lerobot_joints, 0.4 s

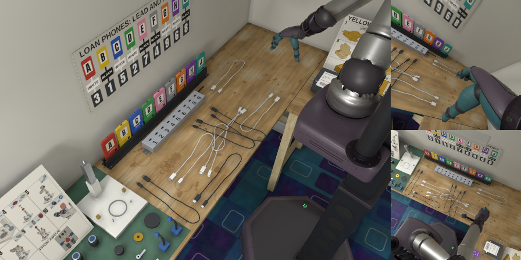R joints 83 42 45 123 18 0 -71, 413 -219 294, 0 0 -100, 100 0 0, 96, tips 15 -12 123, 21 106 124, 4 106 125, -13 107 122, -28 104 102. Torso joints 867. Base. Camera -121 863 1168, 45 -47 -76, -72 -69 0
{"j1.pos": 83.0, "j2.pos": 42.2, "j3.pos": 45.3, "j4.pos": 122.8, "j5.pos": 18.3, "j6.pos": 0.1, "j7.pos": -70.9, "grip.pos": 100, "thumb_x.pos": 14.9, "thumb_y.pos": -12.0, "thumb_z.pos": 123.1, "index_x.pos": 21.1, "index_y.pos": 105.6, "index_z.pos": 124.2, "middle_x.pos": 3.9, "middle_y.pos": 106.3, "middle_z.pos": 125.3, "ring_x.pos": -12.6, "ring_y.pos": 106.7, "ring_z.pos": 121.6, "little_x.pos": -28.1, "little_y.pos": 104.3, "little_z.pos": 102.2, "t1.pos": 867.0, "forward.pos": 0.0, "left.pos": 0.0, "turn_left.pos": 0.0}

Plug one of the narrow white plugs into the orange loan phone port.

{"j1.pos": 83.2, "j2.pos": 42.3, "j3.pos": 45.2, "j4.pos": 122.7, "j5.pos": 18.2, "j6.pos": 0.2, "j7.pos": -71.0, "grip.pos": 100, "thumb_x.pos": 14.9, "thumb_y.pos": -12.0, "thumb_z.pos": 123.1, "index_x.pos": 21.1, "index_y.pos": 105.6, "index_z.pos": 124.3, "middle_x.pos": 3.9, "middle_y.pos": 106.3, "middle_z.pos": 125.3, "ring_x.pos": -12.6, "ring_y.pos": 106.7, "ring_z.pos": 121.6, "little_x.pos": -28.1, "little_y.pos": 104.3, "little_z.pos": 102.2, "t1.pos": 867.0, "forward.pos": 5.3, "left.pos": 89.4, "turn_left.pos": 0.1}
